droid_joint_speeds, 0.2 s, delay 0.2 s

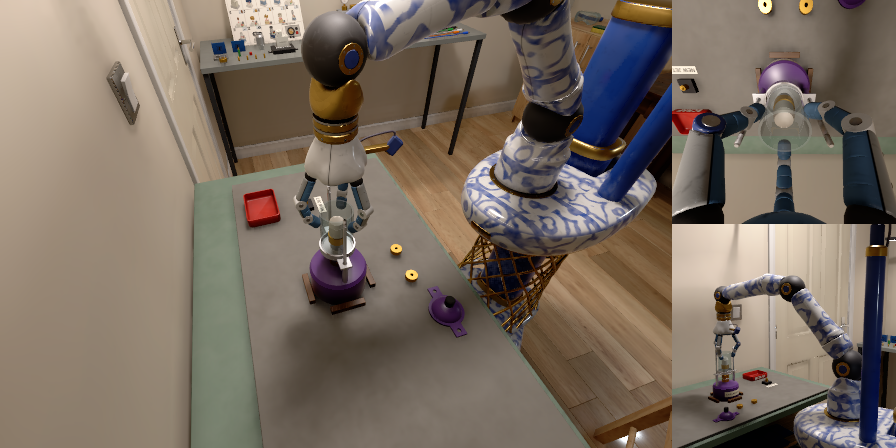R joints 1 35 2 67 -1 78 -46, 609 -1 201, 1 0 -100, 69 73 0, 52, tips 0 -32 147, 29 17 146, -31 18 146. Torso joints 529. Base. Camera 804 342 567, -35 -62 -70, -86 51 -2

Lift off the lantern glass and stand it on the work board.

[0.00, -0.01, 0.00, -0.09, 0.00, 0.10, 0.00, 0.74, 0.000, 0.000, 0.000, 0.000, 0.000, 0.000, 0.000, 0.000, 0.000, 0.000, 0.000, 0.000, 0.00]
